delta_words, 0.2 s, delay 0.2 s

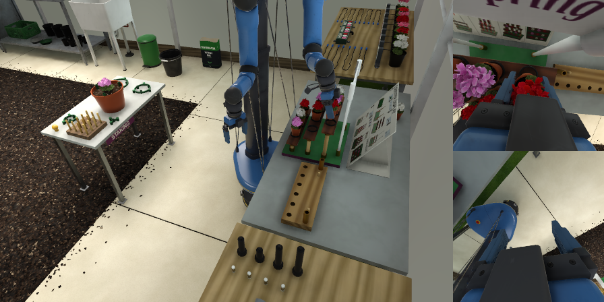R -26 931 1164, 0 100 0, -81 0 -59, 94. L 425 847 1188, 26 96 -13, -44 0 -90, 52. Base. Camera 1097, -5 66 75, 100 8 0

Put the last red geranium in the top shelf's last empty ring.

R right 0 L right 6 down 8 near 4 ccw 2 close 3 B500500500
